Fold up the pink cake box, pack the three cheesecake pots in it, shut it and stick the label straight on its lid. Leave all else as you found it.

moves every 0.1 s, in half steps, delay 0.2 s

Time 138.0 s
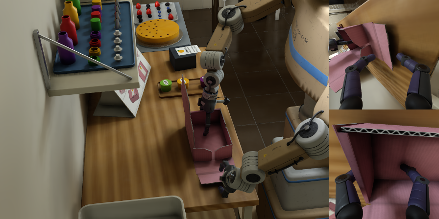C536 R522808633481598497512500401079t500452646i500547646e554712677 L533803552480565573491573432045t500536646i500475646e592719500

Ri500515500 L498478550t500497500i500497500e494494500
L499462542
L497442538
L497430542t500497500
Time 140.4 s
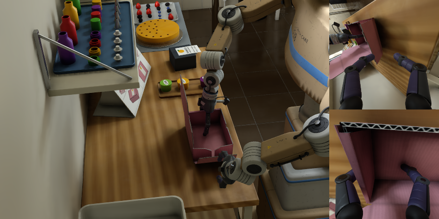C536 R522808633481598498511500401080t500452646i500548646e554712677 L531789546479563575489574434045t500531646i500470646e595711494

L502520504
Ri500516500 L502506502
L502498500500500502500
hold
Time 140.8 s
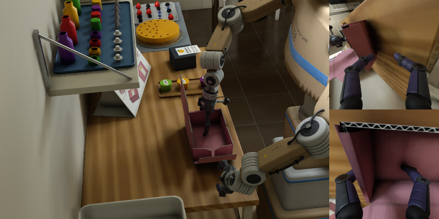C536 R522808633481598498512500401080t500452646i500548646e554712677 L531798546478562575489575435045t500531646i500470646e592717499

hold
L498494520
L497490538
L495486556
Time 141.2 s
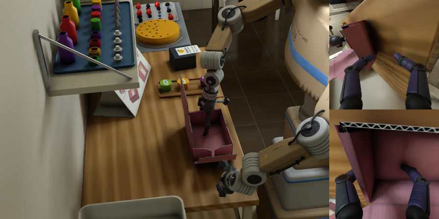C536 R522808633481598498511500401080t500452646i500548646e554712677 L531798546478562575488575435045t500531646i500470646e593717498

L495482566
L496472572
L496464578
Ri500516501 L495466580498500502500
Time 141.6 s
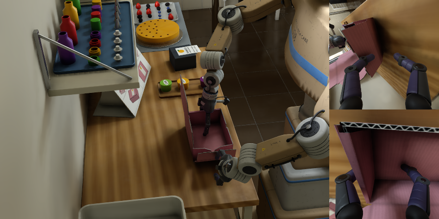C536 R522808633481598498511500401080t500452646i500548646e554712677 L529795559478562575488575434045t500531646i500470646e592718499

L493476580494500505500e481498516
L494488572485496509500
Ri500516500 L497498560479494512500
L500504548473492514500i500498501
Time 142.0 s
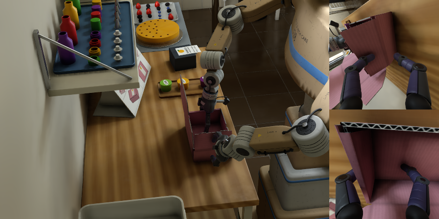C536 R522808633481598498512500401080t500452646i500548647e554712677 L528789576476565572486572432044t500531646i500470646e589718501

L501510536471490514500
L500512528469488513500
L498516524469486513500i500496501
L496520520467486513500
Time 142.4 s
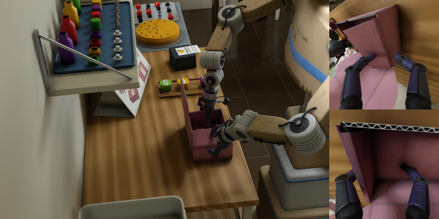C536 R522808633481598497512500401080t500452646i500548647e554712677 L527791585464575556485555418043t500531646i500471646e586719505

L495522516467484511500
L493522511467484509500
L493524507465482509500
L492522503467482507500i500501500
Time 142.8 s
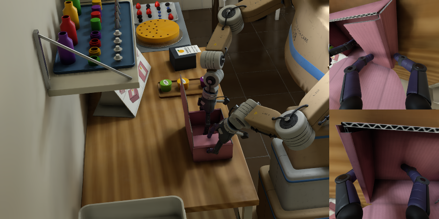C536 R522808634481598497511500401080t500452646i500549647e554712677 L525795588452581533491533406047t500531646i500467647e581722513

L492524505467480507500i500502500
L490522505469482506500i500503500e477518582
Ri500515499 L492518503474484504500i500504500e484516575
L496510500484490503500
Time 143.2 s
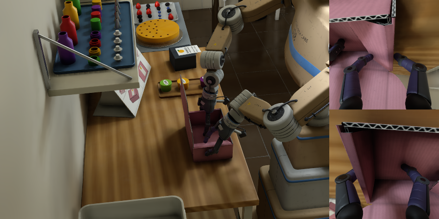C536 R522808634481598497511499401081t500452646i500549647e554712677 L523800589445583507503510401048t500531646i500466647e576726528

Li500504499
Ri500514500 L502500498498498500500
Ri500510500
Ri500507501
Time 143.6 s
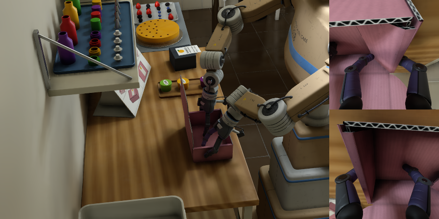C536 R521808633481598497511499401086t500452646i500554646e554712677 L522802589443582495508500400047t500532646i500469647e574728537

Ri500504501
Ri500502502
Ri500500502
Ri500499502 Lt500497500
Ri500498502
Ri500496502 Lt500497499
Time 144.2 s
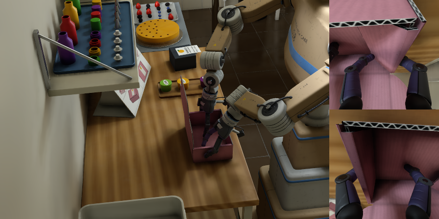C536 R521808633481598497511499401088t500452646i500556646e554712677 L522802589443582495509500400047t500533646i500469647e574728538

Ri500495502 Lt500497499
Ri500494502
Ri500493502 Lt500497499
Ri500492502
Ri500491502 L502500500498498500500t500493498i500510498
Ri500490502 L500508496492494497500t500482495i500526492
Ri500489502 L500516494484490495500t500472490i500540483
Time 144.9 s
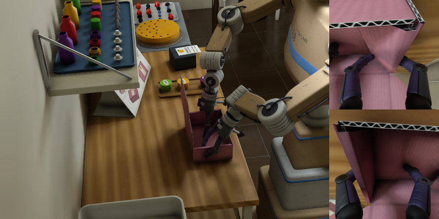C536 R522808633481598497511499401086t500452646i500554646e554712677 L522802589444582495509500400046t500532646i500469646e574728538

Ri500489502 L502518494480488494500t500473489i500535483
Ri500488502 L504518498484488495500t500471488i500526488
Ri500488502 L506518497490492495500i500523490
Ri500486502 L507516493t500473489i500526488
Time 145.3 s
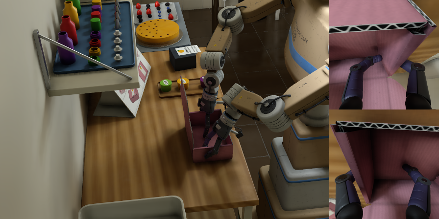C536 R522808632481598497511499401084t500452646i500553646e554712677 L521804587447583482516489402017t500523643i500489640e574730546

Ri500485502
Ri500484502 L507518491i500527487
Ri500484502 L507518489
Ri500483502
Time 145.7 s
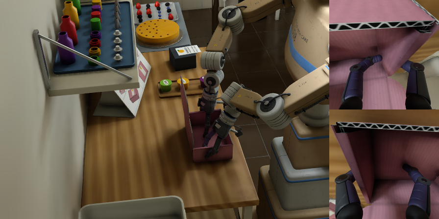C536 R522808632481598497510499401084t500452646i500553646e554712676 L521804587448583479518487402017t500522644i500488640e574731549

Ri500482502 L505518486
Ri500481501
Ri500481501 L505518486
Ri500480501 L505518484
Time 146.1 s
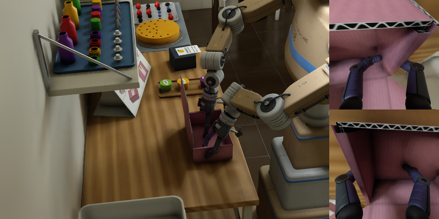C536 R522808632481598497510499401084t500452646i500552647e554712677 L522804587448583480518488402017t500521644i500488640e574731548

Ri500480501
Ri500479501 L505518486
Ri500478500
hold
Ri500477500
Ri500477500
Rt500504500i500486500
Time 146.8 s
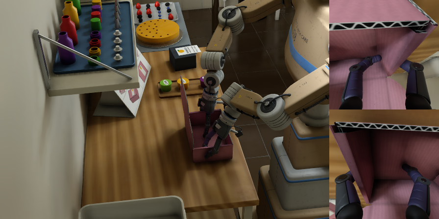C536 R522808632481598496510498401083t500452646i500551646e554712676 L522804587448583480518488402017t500521644i500487641e574731548

Rt500509500i500482500
Rt500513499i500477499
Ri500477499
Rt500509500i500477500
Rt500509500
Rt500506500i500484501
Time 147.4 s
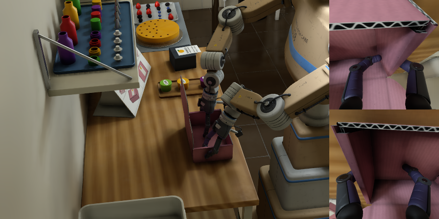C536 R522809633481598497510499401078t500456646i500551645e554712676 L522804587448583480518488402017t500521644i500487641e574731548

Rt500504500i500487501
Rt500502499i500489501
Rt500501500i500491502
Rt500501500i500492502
Rt500501500i500493501
Rt500500499i500494502 L505516486
Rt500499500 L507514487496500500500
Ri500494502 L507512487496500502500
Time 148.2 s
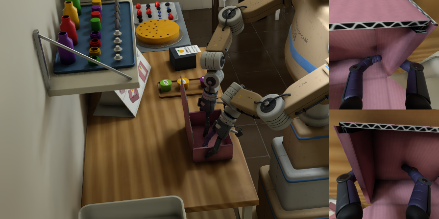C536 R522809633481598497511499401077t500456646i500550645e554712676 L522804587448583480518488402017t500521644i500487641e574731548

Rt500497501i500496502 L505510486496500502500
Rt500497500i500497502 L505508488498500502500
Rt500497500i500498502 L505506488
L505504488498500502500
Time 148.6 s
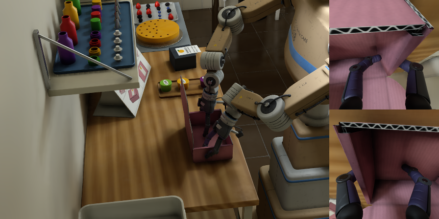C536 R522809633481598497511499401080t500454646i500550645e554712676 L522804586446582481517489402017t500520644i500486641e574731546

Ri500497502 L505502490
Ri500497503 L505500492498500502500
Ri500496503 L504498494498500502500
L504496496t500477489i500529485
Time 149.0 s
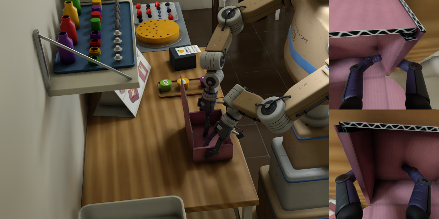C536 R522809633481598497511499401082t500452646i500550645e554712677 L522804586445581482517490402012t500517643i500488641e574731544

Lt500478490
Ri500497503
Lt500477489i500527485
Ri500496503 Lt500477488i500528484
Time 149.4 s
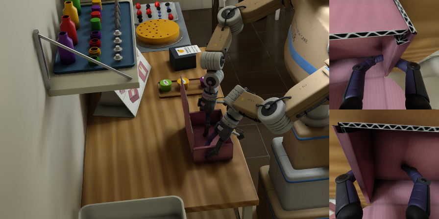C536 R522808633481598497511499401081t500452646i500549646e554712677 L522804585444581482517489402003t500513643i500493641e575731544

hold
Lt500482491i500521489
Lt500488495i500513495
L500498500500500502500t500493497i500506498
L500500498501502506500t500495499i500503500
L502502494505502508500t500496499i500502500
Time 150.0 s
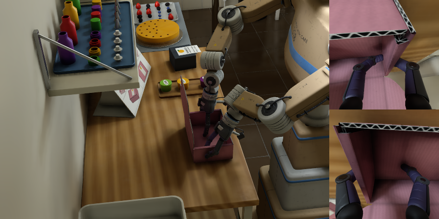C536 R522808632481598497511499401080t500452646i500549647e554712677 L522804585444581481517489402004t500513644i500493642e575731544

L503504492507504511500i500502500
L503508492505504512500
L502512494505504514500t500496499i500505499
L502512496505506514500
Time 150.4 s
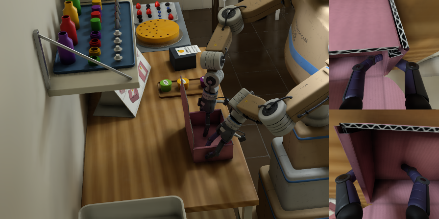C536 R522808633481598497511499401081t500452646i500549647e554712677 L522804584438577486515494401006t500513644i500490644e574730540

Ri500495502 L502512496505506514500i500507498
L504512494503506512500
L504508494501504506500t500498500i500506498
L502502496t500499500i500506498
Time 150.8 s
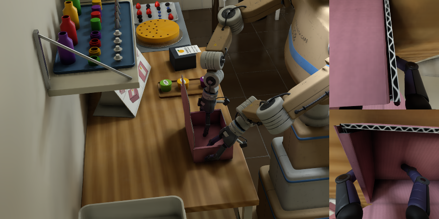C536 R522808633481598497511499401081t500452646i500549647e554712677 L522807584430571491512499401006t500512644i500490645e572726538

hold
Li500506498
L500502496500500502500t500498499i500509496
L502504496500500506500t500495498i500513494
L502504496499500510500
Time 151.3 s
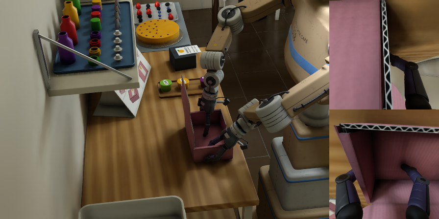C536 R522808633481598497511499401081t500452646i500549647e554712677 L523807584429569492511499401006t500512645i500489645e571724538

Ri500494501 L502504496497498512500t500495498i500513494
L504506496497498512500
L504510496
L502514496i500513495
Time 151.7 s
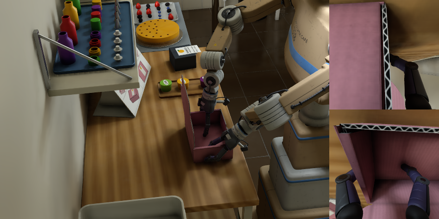C536 R522808633481598497511499401081t500452646i500549647e554712677 L523807584424565491511500401005t500511645i500490644e571724540

Ri500494502 L504518496t500494498i500510497
L504520496
hold
hold
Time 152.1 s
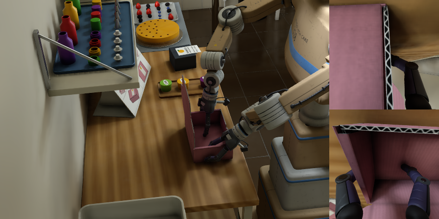C536 R522808632481598497511499401081t500452646i500549646e554712677 L523808584424564491511500401005t500511645i500490644e571724540

hold
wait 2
Ri500496501 L502510496t500495498i500507497
Rt500505500i500489501 L502502496t500499499i500502499
Rt500513499i500478499 L502496496t500501500i500499500
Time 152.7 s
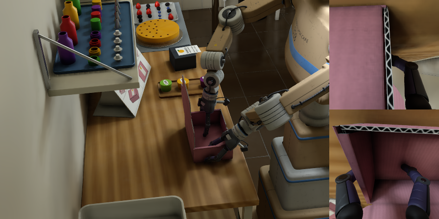C536 R522808633481598497511499401081t500452646i500549646e554712676 L523808584425565491511500401005t500511645i500490645e571724540

Rt500521498i500466496 L502490498t500504500i500497500
Rt500516498i500471497 L502488498500502506500t500506500i500495500
Rt500510499i500480499 L504490500500502502500t500510501i500490501
Rt500504500i500495502 L504492500500502498500t500508501i500488501
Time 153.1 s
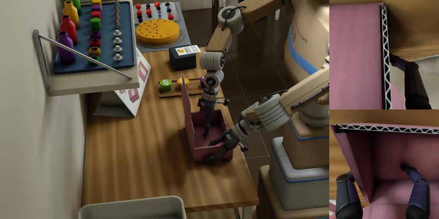C536 R522809632481598497511499401075t500456646i500547645e554712677 L523807584424564491511499401009t500513645i500487645e571724540

R508506505t500501500i500505503 L504490500502502496500i500493501
R507494509t500499500i500508503 L508478501505504488500t500503501
R507480515t500507499i500500502 L510464501510506479500
R508460519t500498500i500507502 L512454499512508473500t500501500e515492443
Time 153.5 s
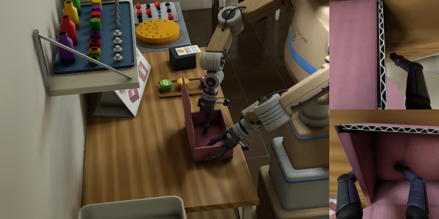C536 R522809633481598499511501401056t500459646i500531644e554712676 L523805584424565493510500400029t500522646i500477646e571723538

R508442523500500504500t500494500i500510501 L514450497515510469500e514488451
R512428525494500505500 L515446491517510469500e510480457
R510450519 L511464493510506481500e502484476
R505480508498500502500
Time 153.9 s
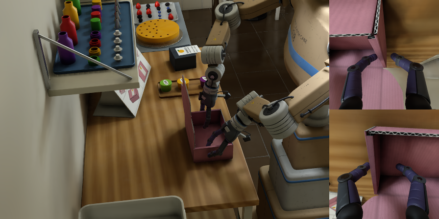C536 R523801637480598500511502401064t500458646i500539647e552707682 L526797584438579504504508400031t500524646i500476646e574721526

hold
hold
R503480506498500500500 L508486501504500494500
R507460517496498502500 L514474499507500489500
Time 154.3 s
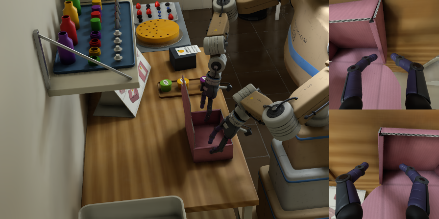C536 R524795639478597497511500401074t500454646i500545647e550704688 L527793583445583509502512401031t500524646i500476646e574719523

R513442537489496507500 L519464492514500481500
R521434560485494513500 L519456486520498476500
R532450577487486513500 L520456482528486472500
R541472588493478509500 L520464478535474471500
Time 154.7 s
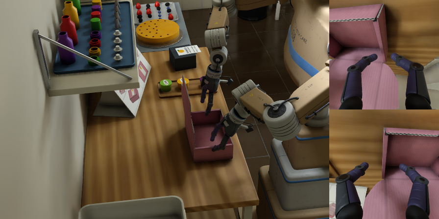C536 R525787643475597493512496401074t500454646i500545647e549700697 L529788582452587514504518402031t500524646i500476646e574717519

R544488594497474508500 L518472475538464473500
R540496598501472508500 L516480475540456475500
R528500601501470508500e577494617 L516482477540454475500
R516502602501470506500 L514482477538456475500
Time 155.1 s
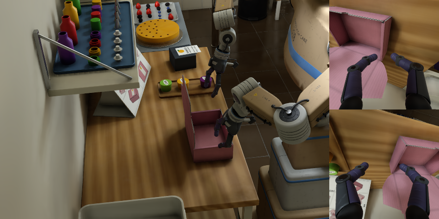C536 R532780661469593482527491404074t500454646i500545647e556698724 L534781578466590529526538411031t500524646i500476646e580713509

R506504601501472506500 L514482477538458477500
R497506604499472508500 L516484477540456477500
R496504602499472508500 L516484477538456477500
R496504602501472508500 L516484477538456477500
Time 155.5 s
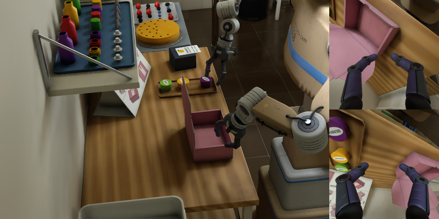C536 R536781683468592477548494412074t500454646i500545647e576697748 L537777573470585544561552441031t500524646i500476646e590714499

R494504596501474508500 L516484477538456477500
R495504588501476508500 L516484477538456477500
R497502566501482506500 L516484477538458479500
R500500544500488504500 L518484477538458479500
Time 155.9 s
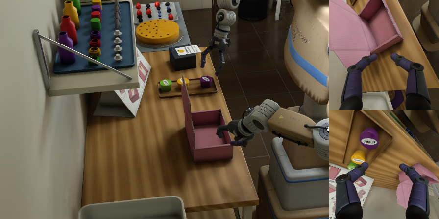C536 R534782705468590470565498424074t500454646i500545647e594694759 L540774568467576556584550482031t500524646i500476646e602714491

R502500522 L516486479534462481500e546484478
L513488485527470484500
R500498500502500500500 L507492491517482491500
hold
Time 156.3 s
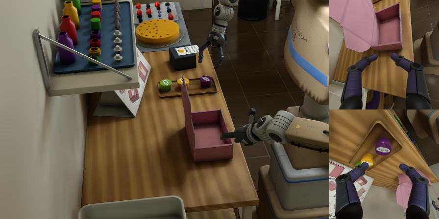C536 R534783716468589467572500431074t500454646i500545647e599693761 L543770564460566564591536521031t500524646i500476646e613712486

hold
hold
L504498498
hold
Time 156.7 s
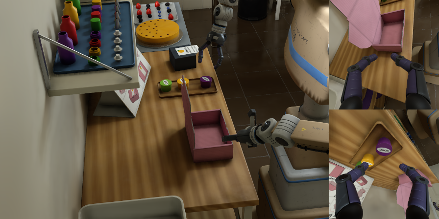C536 R534783716468589467572500431074t500454646i500545647e599693761 L543770563457563565590530531031t500524646i500476646e616711484

R504498498
hold
L502498500
R502496498
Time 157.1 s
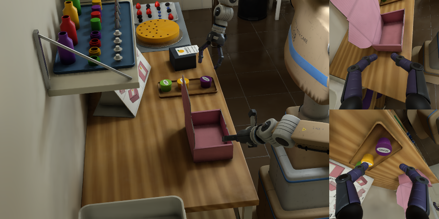C536 R534783716468589467572500431074t500454646i500545647e599693761 L543770563457563565590530531031t500524646i500476646e616711484

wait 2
R500512498
R498528496
R495544494
R493558493
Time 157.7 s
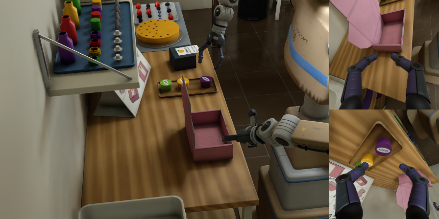C536 R534784716469589467572500431074t500454646i500545647e599694761 L543770563457563565590530530031t500524646i500476646e616711484

R497560494e467522483
R500554496
R500540498
R504530500
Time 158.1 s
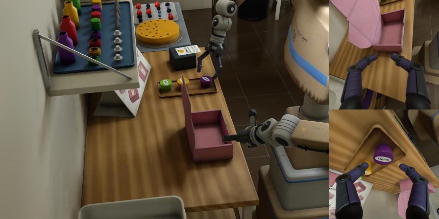C536 R532796714469589467572500431074t500454646i500545647e593698758 L543770563457563565590530531031t500524646i500476646e616711484

R504514500
hold
hold
R502498500t500506500i500495500
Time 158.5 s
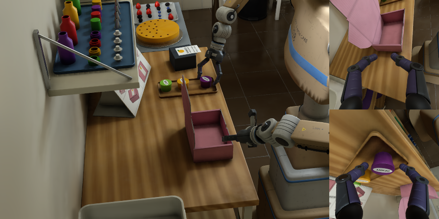C536 R532804714469589467572500431074t500454646i500545647e590702756 L543770563457563565590530530031t500524646i500476646e616710484

hold
R502500500
Rt500505500i500495500
Rt500505500i500495500
R502500498t500505500i500495500
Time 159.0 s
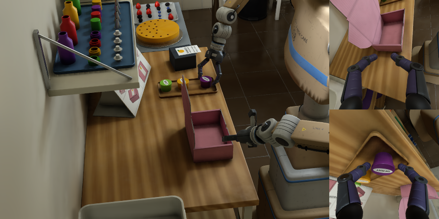C536 R532804714468589467572500431065t500460646i500541647e590702756 L543770563457563565590530530031t500524646i500476646e616710484

Rt500505500i500495500
R502498500t500505500i500495500
Rt500505500i500495500
Rt500505500i500495500
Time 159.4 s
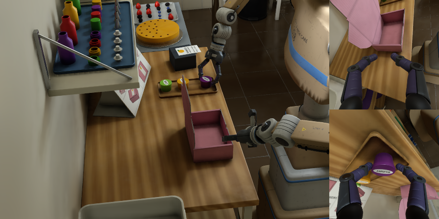C536 R532804714468589467572500431054t500465646i500536647e590702756 L543770563457563565590530530031t500524646i500476646e616710484

R502494500t500502500i500495499
R502478498t500506499i500489498
R502458498t500510498i500483496
R503432492500498500500t500511497i500483496
